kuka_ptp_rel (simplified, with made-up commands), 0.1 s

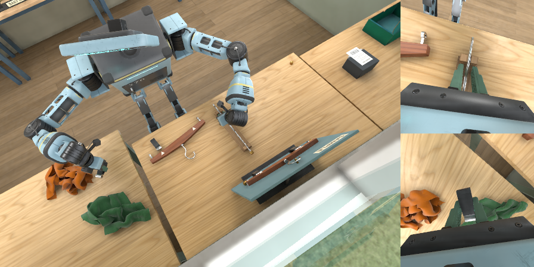R joints 115 62 -69 103 -89 106 78, 497 -365 122, 0 0 -100, 61 79 0, 26. L joints 126 39 -110 76 124 -106 41, 475 280 31, -64 -6 -76, -10 100 1, 19. Torso joints 359. Base. Camera 1022 20 1074, -43 9 -90, 44 89 -12

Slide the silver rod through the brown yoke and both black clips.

R: GRIP(0.9)
L: PTP_REL {A1 -0.07, A2 -0.03, A3 -0.01, A4 -0.07, A5 -0.03, A6 0.00, A7 -0.06}
L: GRIP(0.0)
